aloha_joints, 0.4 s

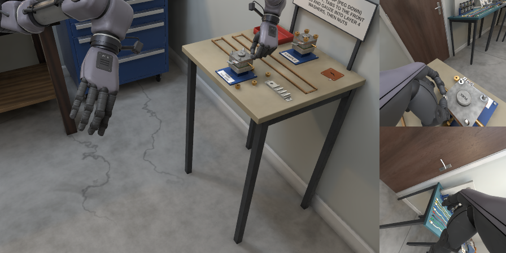R joints -17 26 135 159 94 -157, 339 -368 291, -13 -48 -87, 90 -42 10, 96, tips 15 -12 123, 26 105 124, 5 106 125, -16 106 122, -40 102 103. L joints -27 41 93 82 -54 -49, 218 383 84, -29 -24 -93, -80 60 9, 2, tips 15 -33 109, 22 -55 110, 5 -45 63, -12 -43 56, -28 -39 51. Torso joints 734. Base. Camera 911 -648 797, -53 53 -66, 69 72 3
[-0.480, 0.710, 1.618, 1.429, -0.949, -0.853, 0.02, 0.015, -0.033, 0.109, 0.022, -0.055, 0.110, 0.005, -0.045, 0.063, -0.012, -0.043, 0.056, -0.028, -0.039, 0.051, -0.297, 0.456, 2.354, 2.774, 1.640, -2.733, 1.00, 0.015, -0.012, 0.123, 0.026, 0.105, 0.124, 0.005, 0.106, 0.125, -0.016, 0.106, 0.122, -0.040, 0.102, 0.103, 0.734, 0.000, 0.000, 0.000]

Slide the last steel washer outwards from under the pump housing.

[-0.480, 0.710, 1.619, 1.429, -0.949, -0.853, 0.05, 0.016, -0.032, 0.109, 0.023, -0.060, 0.110, 0.005, -0.043, 0.072, -0.012, -0.040, 0.064, -0.027, -0.038, 0.058, -0.297, 0.457, 2.354, 2.775, 1.640, -2.733, 1.00, 0.015, -0.012, 0.123, 0.026, 0.105, 0.124, 0.005, 0.106, 0.125, -0.016, 0.106, 0.122, -0.040, 0.102, 0.103, 0.734, 0.000, 0.000, 0.000]
